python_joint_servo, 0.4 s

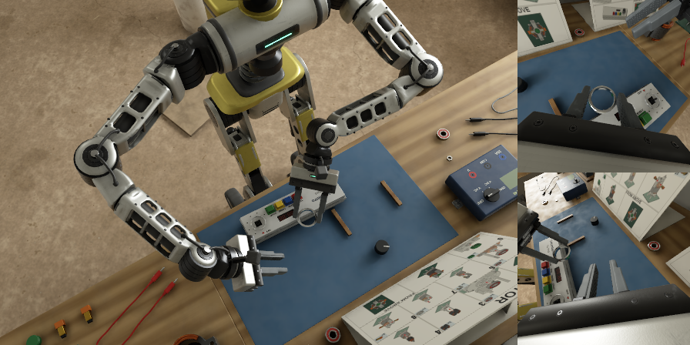R joints 97 65 -112 86 -36 49 -76, 514 -257 981, 26 72 -64, 94 -34 0, 22. L joints 69 13 -91 107 -151 60 59, 436 -129 939, 53 -54 -66, -71 -70 0, 49. Torso joints 432. Base. Camera 767 -363 1958, -43 17 -89, 51 86 -9
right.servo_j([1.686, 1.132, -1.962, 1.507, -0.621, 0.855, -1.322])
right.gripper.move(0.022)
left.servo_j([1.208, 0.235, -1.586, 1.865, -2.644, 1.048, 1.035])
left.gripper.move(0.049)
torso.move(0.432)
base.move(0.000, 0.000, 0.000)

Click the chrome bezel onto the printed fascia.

right.servo_j([1.683, 1.132, -1.962, 1.507, -0.620, 0.853, -1.324])
left.servo_j([1.198, -0.025, -1.614, 1.731, -2.638, 1.091, 1.040])
left.gripper.move(0.039)
torso.move(0.433)
